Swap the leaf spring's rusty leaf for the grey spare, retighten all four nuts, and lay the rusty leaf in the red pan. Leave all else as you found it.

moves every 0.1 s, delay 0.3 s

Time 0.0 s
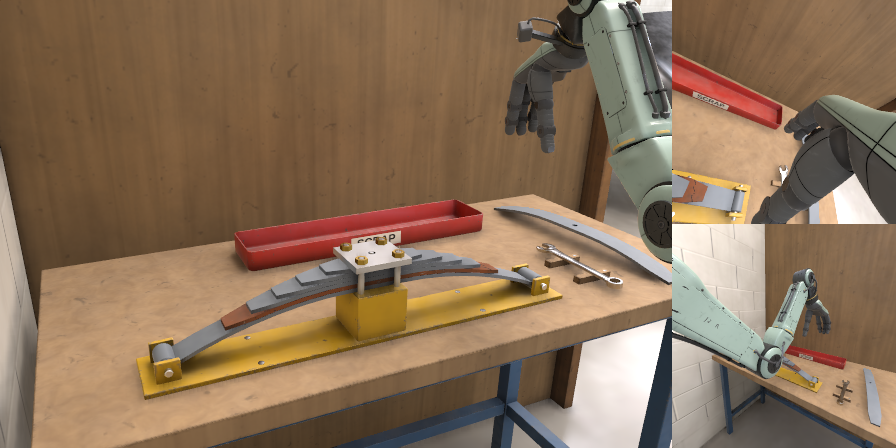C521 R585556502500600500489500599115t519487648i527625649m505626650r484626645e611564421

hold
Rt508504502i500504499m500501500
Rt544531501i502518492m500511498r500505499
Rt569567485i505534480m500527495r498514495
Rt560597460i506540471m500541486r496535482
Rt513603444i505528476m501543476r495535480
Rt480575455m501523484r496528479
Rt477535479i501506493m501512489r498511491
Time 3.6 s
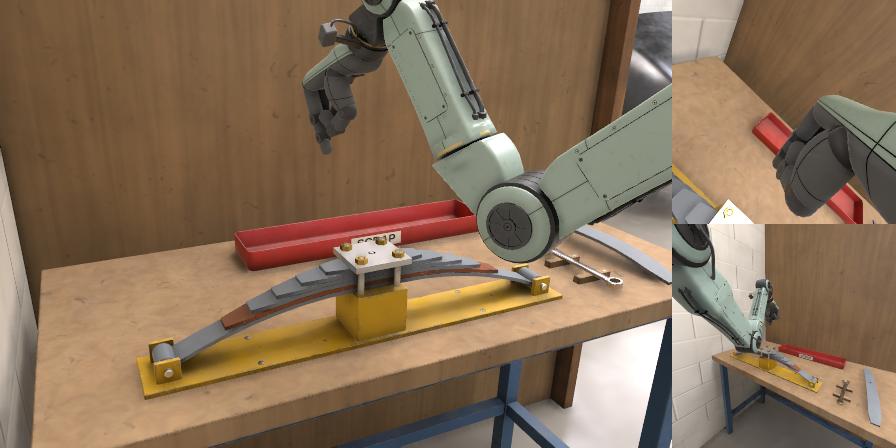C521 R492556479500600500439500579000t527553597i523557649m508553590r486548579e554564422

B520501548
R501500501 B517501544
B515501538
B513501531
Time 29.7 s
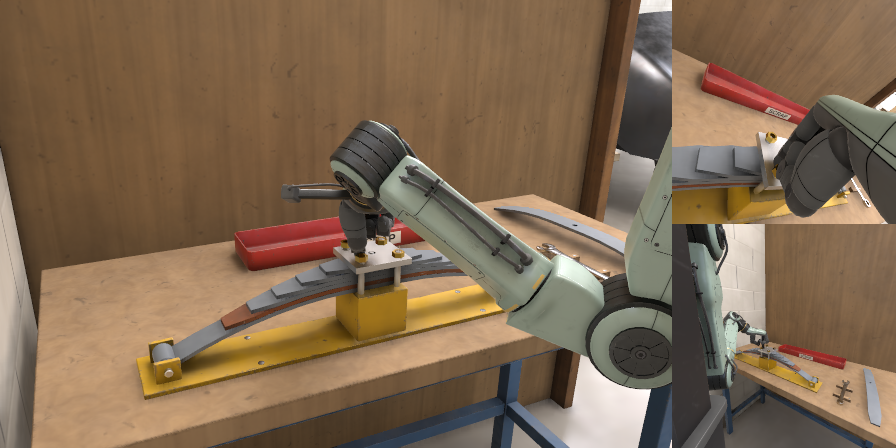C521 R511592461503597526511474596000t527553597i522562650m508553590r486548579e582584390

R508500485i501495499
R514500491i500499500
R516500499
R514500505i499501500
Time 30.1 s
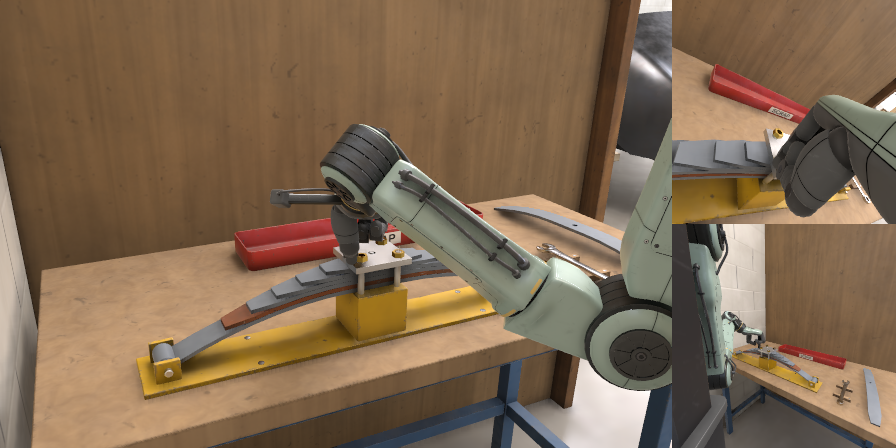C521 R510592455503597526510474596000t527553596i524556649m508553590r486548579e583584389

R511500508
R509500509
R507500504
R505500499i500499500
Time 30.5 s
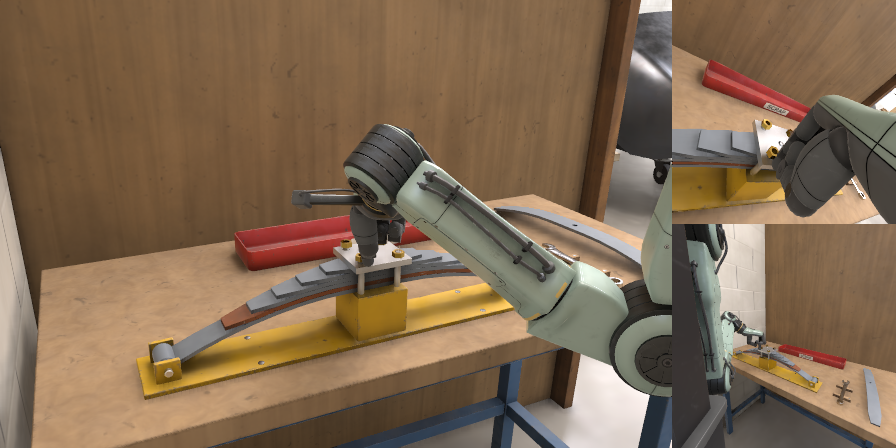C521 R517592456503597526510474596000t527553597i523556648m508553590r486548579e588585388

R503500498
Ri500499500
Ri500501500
hold
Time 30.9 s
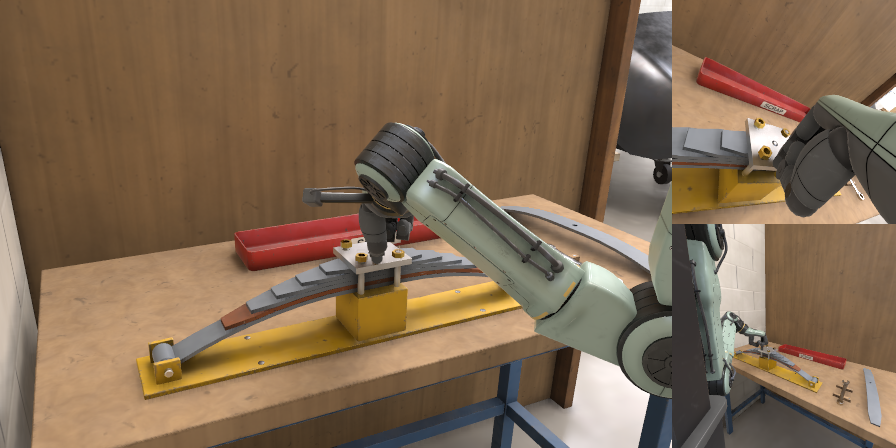C521 R519592457503597526510474596000t527553596i523557649m508553590r486548579e590585387

R499500501i500501500
R494500507
R489499512
R488500511
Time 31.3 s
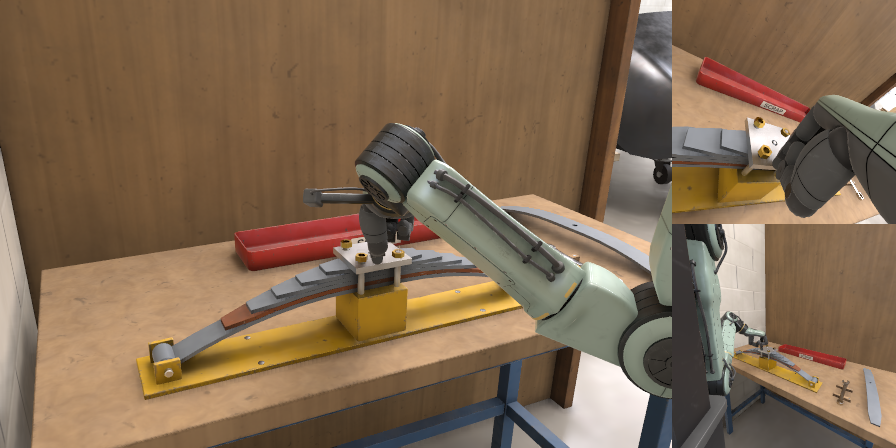C521 R519592457503597526510474596000t527552597i523556648m508553590r486548579e590585387

R488500507
R487500502i500502501
R486500497
R488500492
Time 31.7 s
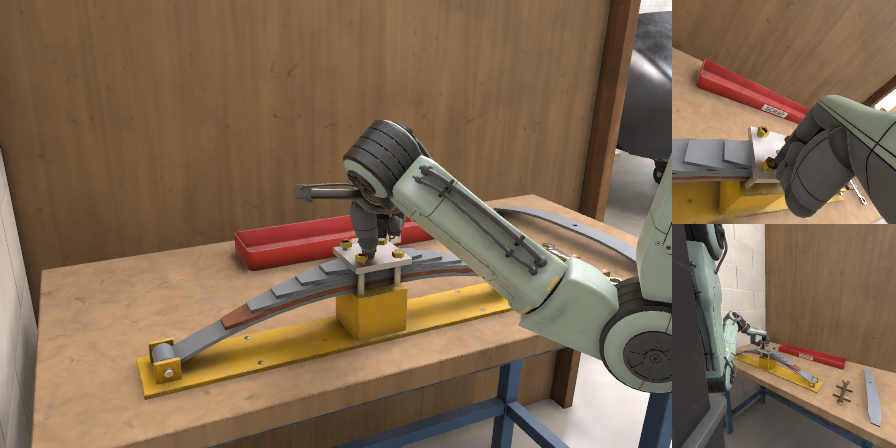C521 R515592462503597525511474596000t527552597i523558649m508553590r486548579e585584389

R491500489i500496499
R495500486
R500500484
R508500486
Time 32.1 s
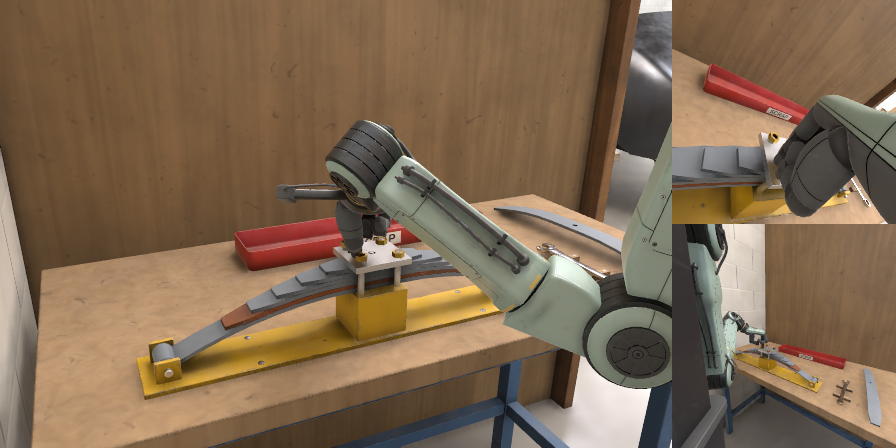C521 R510592460503597526510474596000t527553596i523563651m508553590r486548579e582584390

R516500490i501493498
R519500496i500495498
R515500504i500499500
R509500510i500501500
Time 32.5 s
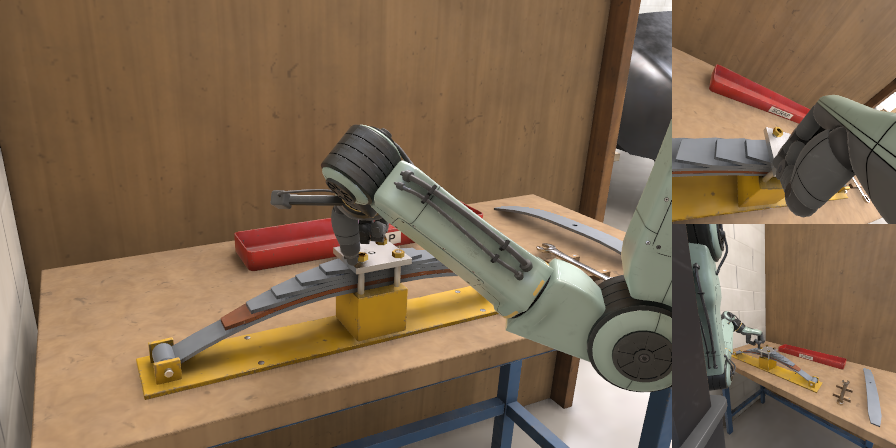C521 R512592455503597526510474596000t527553596i523557649m508553590r486548579e585585388

R504500511
R501500511i500499500
R497500511
R492500509
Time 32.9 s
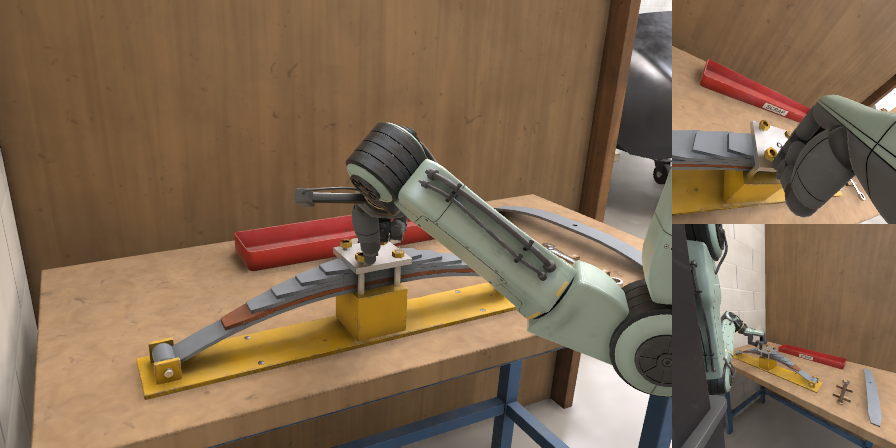C521 R517592458503597525510474596000t527553596i524555648m508553590r486548579e588585388

R488500506i500501500
R487500502i500501500
R487500497i500499500
R488499493i501495499
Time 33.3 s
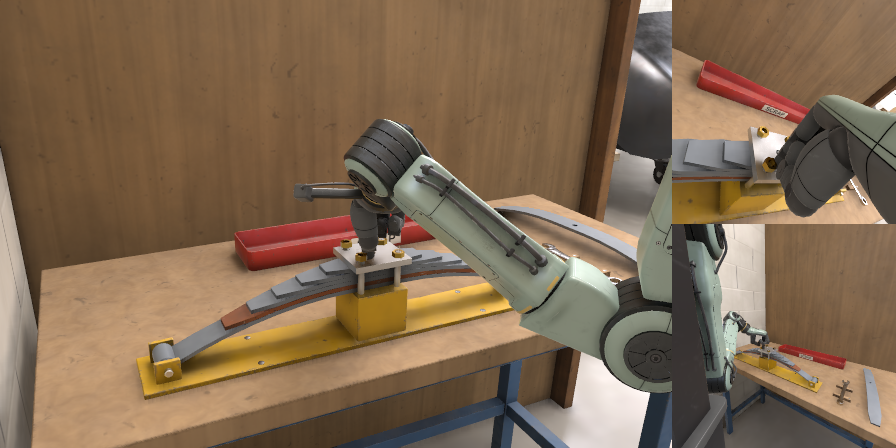C521 R515592462503597525511474596000t527553596i523559649m508553590r486548579e585584389

R490499490
R496500484i501496499
R504500479i500498499
R514500484i499500500
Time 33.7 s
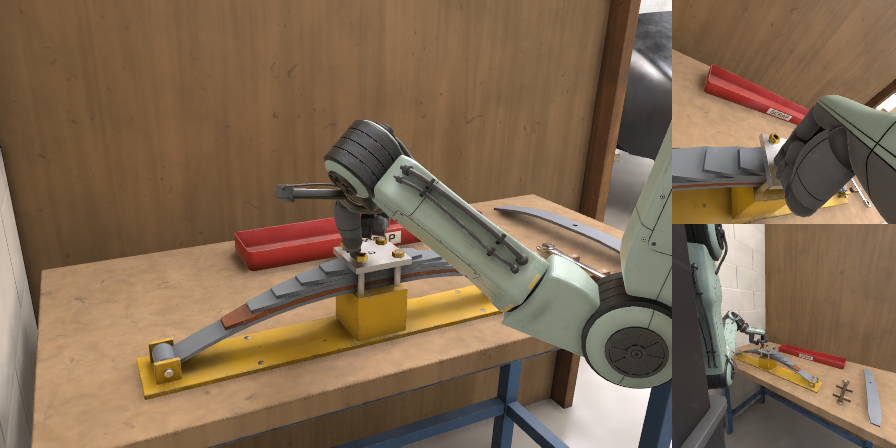C521 R509592460503597526510474596000t527553596i523558649m508553590r486548579e581584390

R523500494i500501500
R530500505
R533501512
R533501514i499502501
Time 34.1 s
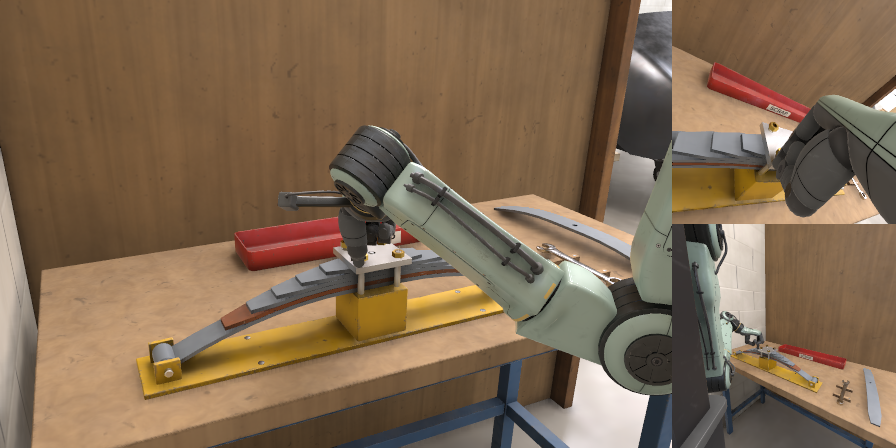C521 R515592453503597526510474596000t527553597i523557649m508553590r486548579e587585387

R530500513
R518500512i500501500
R507501512
R502500512
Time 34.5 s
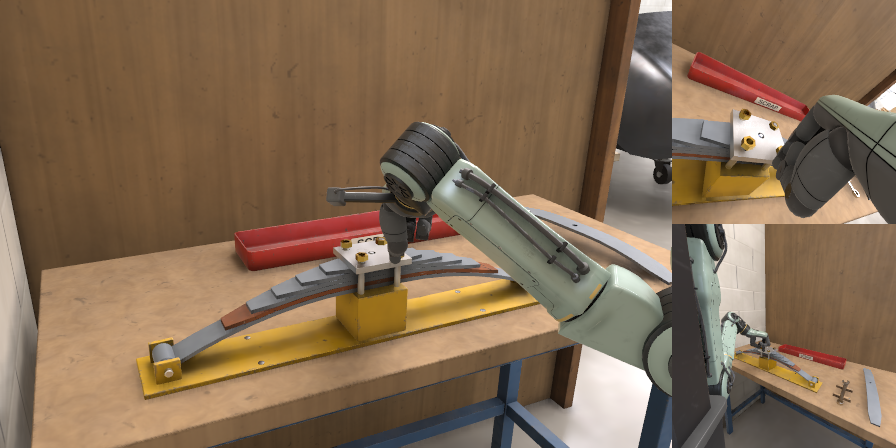C521 R529592459503597525510475596000t527552597i523558649m508553590r486548579e598585384

R502500512
R500500512i499504501
R496500511i499505502
R492500510i499506503
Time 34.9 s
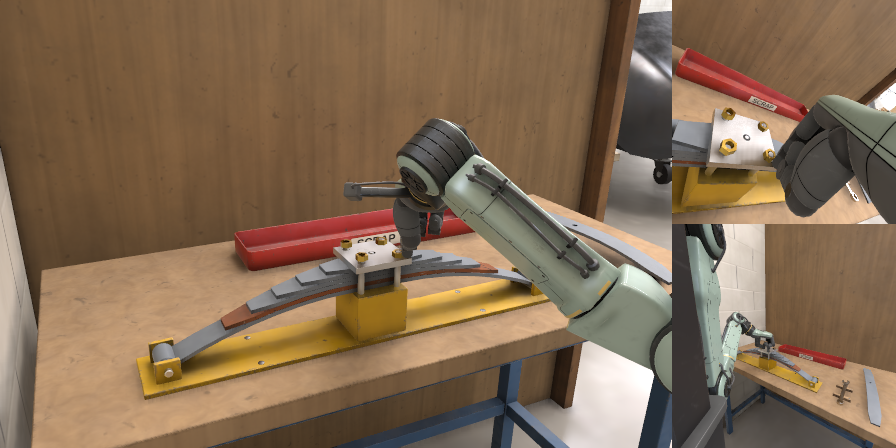C521 R532592464503597525510475596000t527553596i524554647m508553590r486548579e598585384

R488502507i499506502
R487502502
R489501497i500499500
R491499493i501493498
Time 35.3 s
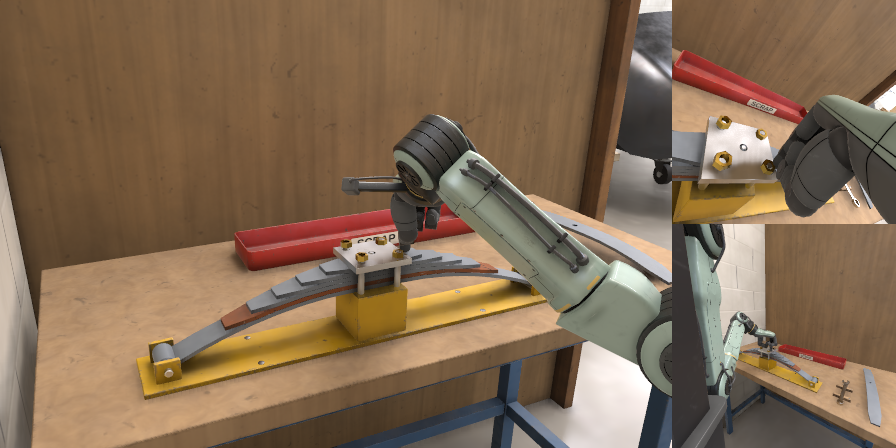C521 R529592468503597525511474596000t527553596i523561650m508553590r486548579e594585386

R493499491i500495499
R496501488i501493498
R499501485i501492497
R507501486
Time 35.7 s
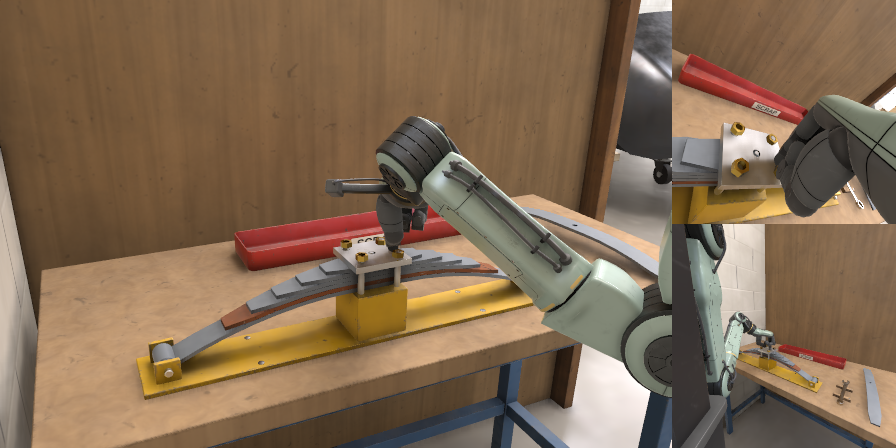C521 R525592466503597526511474596000t527553596i522564651m508553590r486548579e592585387

R516502490i501493498
R521502496i501489496
R517499504i500497499
R512500509i500501500
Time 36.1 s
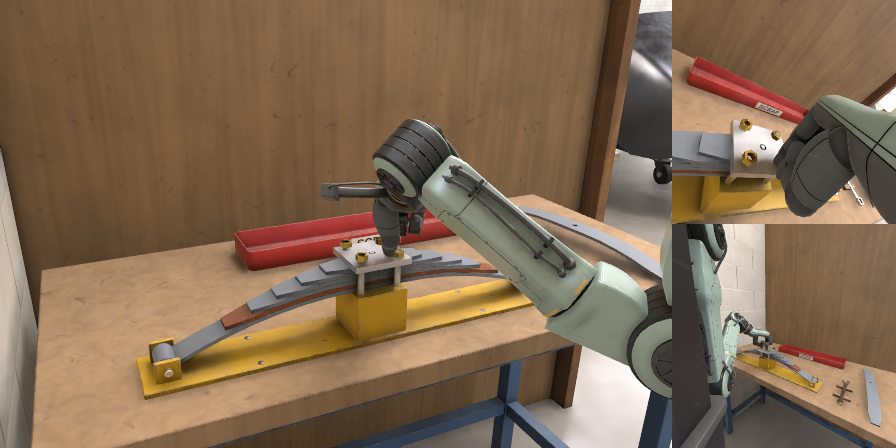C521 R526592461503597526510474596000t527553596i523557649m508553590r486548579e595585385

R508501510i500502501
R506500504i500502501
R505499498i500501501
R504499497i499502501
